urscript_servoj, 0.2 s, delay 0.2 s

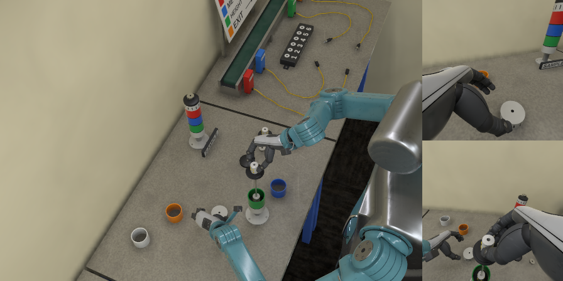R joints 64 17 -60 124 26 -106 107, 452 7 307, 20 48 -86, 93 -37 1, 16, tips 14 31 124, 22 63 125, 4 61 125. L joints 40 32 -52 84 40 -38 62, 568 111 83, 8 -61 -79, -99 -12 0, 70, tips 15 -4 124, 21 -89 125, 4 -90 125. Torso joints 410. Base. Camera 85 775 1554, 34 -51 -79, -89 -44 -10
servoj([1.1182, 0.2912, -1.0500, 2.1559, 0.4557, -1.8464, 1.8605]) # right
rq_move(213) # right
set_thumb([0.014, 0.031, 0.124]) # right
set_index([0.022, 0.063, 0.125]) # right
set_middle([0.004, 0.061, 0.125]) # right
servoj([0.7028, 0.5610, -0.9096, 1.4747, 0.6951, -0.6571, 1.0754]) # left
rq_move(70) # left
set_thumb([0.015, -0.004, 0.124]) # left
set_index([0.021, -0.089, 0.125]) # left
set_middle([0.004, -0.090, 0.125]) # left
set_torso([0.410])
set_base([0.000, 0.000, 0.0000])

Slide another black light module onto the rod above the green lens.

servoj([1.0625, 0.3236, -1.0786, 2.1754, 0.3941, -1.7886, 1.8741]) # right
rq_move(251) # right
set_thumb([0.016, 0.042, 0.121]) # right
set_index([0.021, 0.055, 0.123]) # right
set_middle([0.004, 0.058, 0.124]) # right
rq_move(68) # left
set_index([0.021, -0.088, 0.125]) # left
